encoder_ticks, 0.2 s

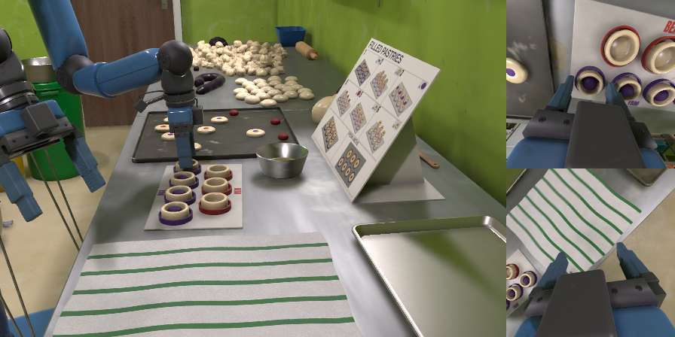R joints 45 -3 132 9 -96 -13, 395 -479 171, 50 -27 -82, -48 -88 0, 94. L joints -28 12 96 -2 -106 32, 466 16 41, 6 1 -100, 7 -100 -1, 62. Torso joints 702. Base. Camera 681 -1099 456, -5 93 -37, 100 5 -1
2558,2014,3554,2152,957,1905,94,1724,2184,3145,2023,845,2406,62,702,0,0,2048

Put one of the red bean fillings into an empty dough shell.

2558,2014,3554,2152,957,1905,94,1724,2184,3145,2023,845,2407,66,702,0,0,2048
